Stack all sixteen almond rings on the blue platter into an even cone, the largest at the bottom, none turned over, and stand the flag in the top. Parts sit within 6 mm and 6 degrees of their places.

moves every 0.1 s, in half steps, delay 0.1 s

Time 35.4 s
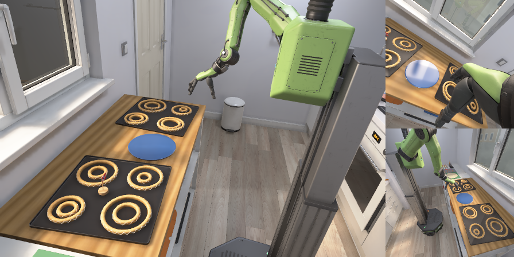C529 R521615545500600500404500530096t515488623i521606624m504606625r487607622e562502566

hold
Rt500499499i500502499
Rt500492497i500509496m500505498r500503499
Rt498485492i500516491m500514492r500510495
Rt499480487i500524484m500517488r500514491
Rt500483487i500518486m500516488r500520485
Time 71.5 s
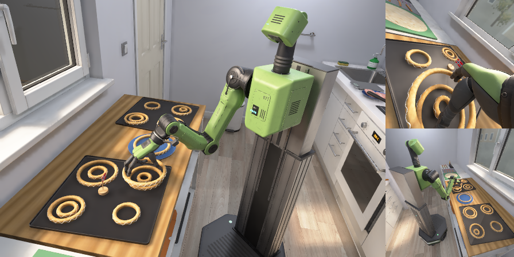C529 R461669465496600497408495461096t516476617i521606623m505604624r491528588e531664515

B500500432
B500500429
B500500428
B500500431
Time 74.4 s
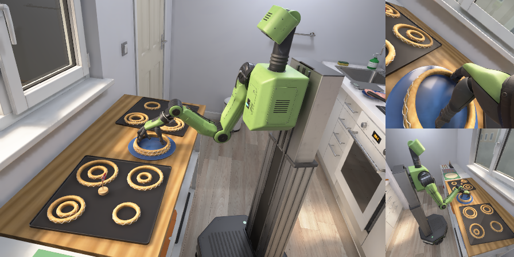C529 R461676530495600499400495506096t515489623i521605624m504603625r487575623e550666544

R500494500t500501500m501500500
R500492500
R500486500m500501500
R500478500
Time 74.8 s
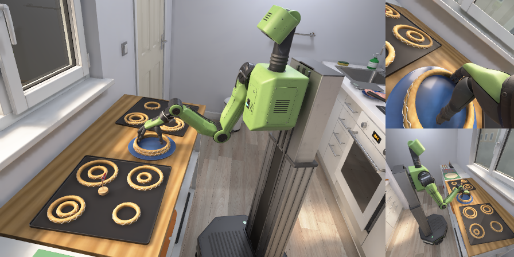C529 R461675530495600499400495506095t515492624i521603625m504603625r487604621e550666544

R500468500500502500500
R498462500
R500476498
hold
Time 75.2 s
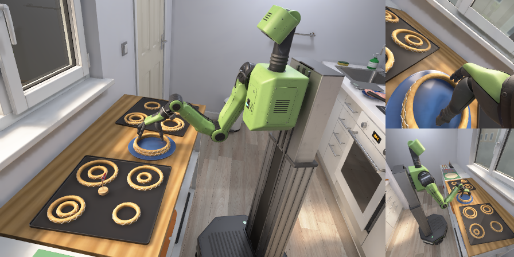C529 R461669530495600499400495507096t515491624i521603625m504603625r487604621e546664544

R500500500
hold
B500500501
B500500511
B500500528
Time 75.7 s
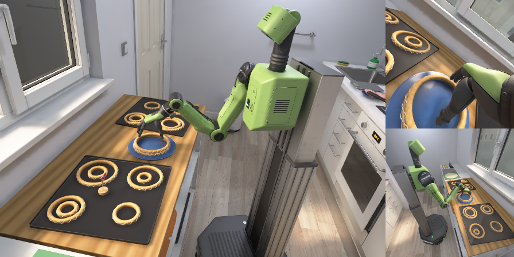C529 R461668529495600499400495507096t515491624i521603625m504603625r487604621e545664543

R500500498 B500500545
R499500496 B500500556
B500500560
B500500555
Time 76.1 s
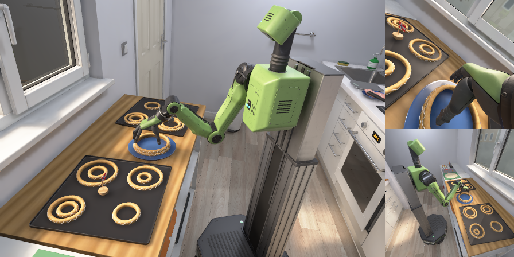C529 R458668513495600498400495495096t515491624i521603625m504603625r487604621e540664537

B500500542
B500500524
hold
R502500502
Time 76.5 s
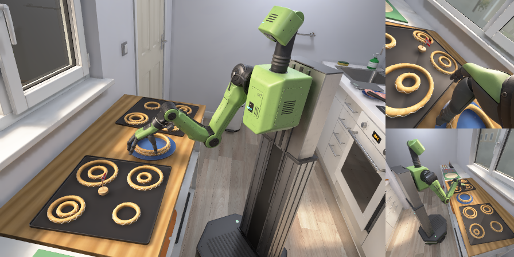C529 R457668494495600498402495481096t515491624i521603625m504603625r487604621e535664528

hold
hold
hold
R483502492500498500500t500497500i500502500m500502500r500502500
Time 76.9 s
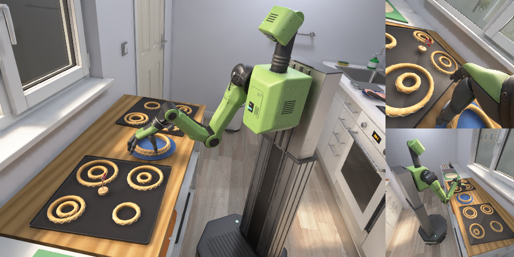C529 R457668494495600498402495482096t515491624i521603625m504603625r487604621e535664529

R462504483i500503499m500503500r500503500
R443506472500496498500
R428510466501494496500
R417510460502494498500
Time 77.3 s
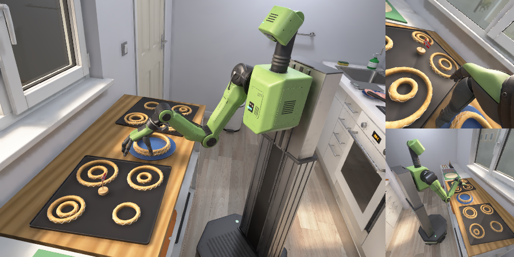C529 R450668491496600498402496480096t515488623i521605624m504606625r487607621e530662525

R411510460500494498500
R409510457500494498500
R409510457500494498500
R415510460500494500500
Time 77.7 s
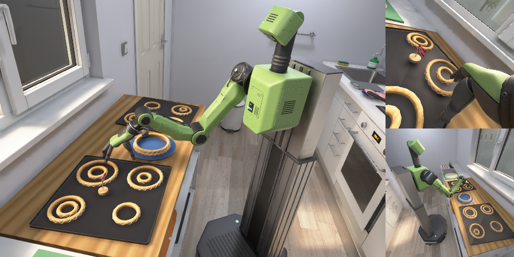C529 R431671482499600499403499476096t515488623i521606624m504606625r487607621e516653516

R422508465500496500500
R439506473500496500500
R456504480
R477504489
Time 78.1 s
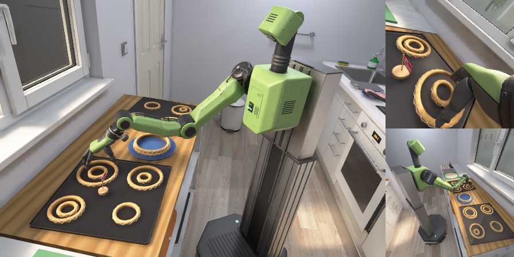C529 R414673475500600500404501472096t515488623i521606624m504606625r487607621e504640509

hold
hold
hold
Rt500501500r500490501
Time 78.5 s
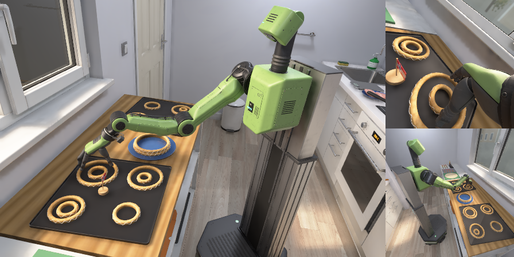C529 R412673473500600500404500472096t515488623i521606624m504606625r487607621e502637508

Rr500482503
Rr497482503
Rr497482501
Rr498482499
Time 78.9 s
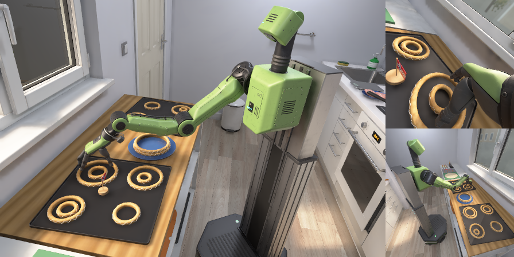C529 R412673473500600500404500472096t515489623i521606624m504606625r486592624e502637508

Rr501483498
Rr502483497
Rr502484496
Rr502484495
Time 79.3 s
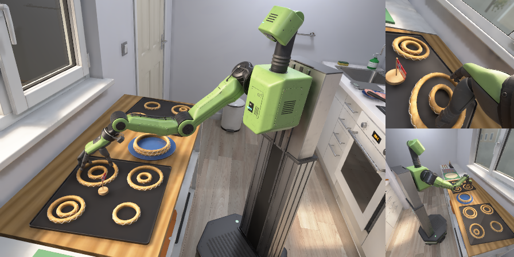C529 R412673473500600500404500472096t515489623i521606624m504606625r485570622e502637508

Rr502485494
Rr502485493
Rr502486492
R500500500r501495497
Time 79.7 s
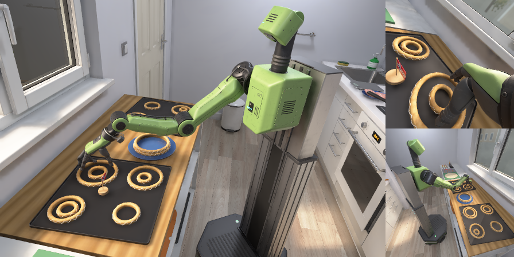C529 R412673473500600500404500472096t515489623i521606624m504606625r488551615e502637508

R500508500r501495496
R500518500r501495496
R500524498r501495496
R500524498500498502500r501495496
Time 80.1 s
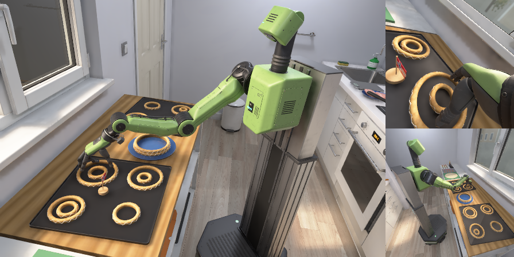C529 R411675473500600500404500472096t515489623i521606624m504606625r489542609e502637508

R500522498r501496496
R500520498r501496496
R500512498r501496496
Rr500496496
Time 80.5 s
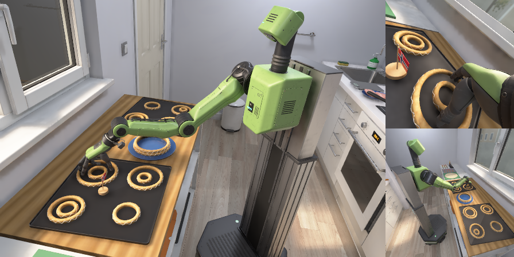C529 R411680473499600500404499471096t515489623i521606624m504606625r491536604e503638508

R500502500r500496496
Rr500496496
Rt500498500r500496496
Rt501492498r500497496
